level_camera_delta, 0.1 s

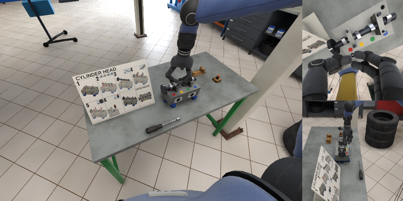R 153 520 588, -1 100 0, 100 1 -9, 0, tips 0 -13 158, 15 12 161, -15 7 158. Base. Head -12 49. Camera 1540, 0 76 65, 100 0 0

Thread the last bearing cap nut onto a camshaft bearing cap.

R539505522500462499499t500504499i500493496m500500500 B500500500
